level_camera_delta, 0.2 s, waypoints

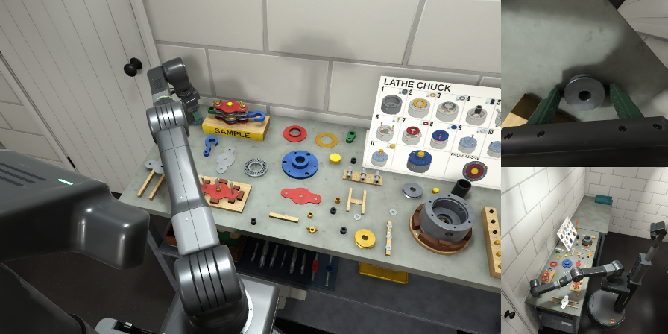R -283 906 1093, 11 99 6, -48 0 88, 73. Base. Camera 921, -5 75 67, 100 7 0

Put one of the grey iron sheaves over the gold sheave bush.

R500500500500500500475 B500500500
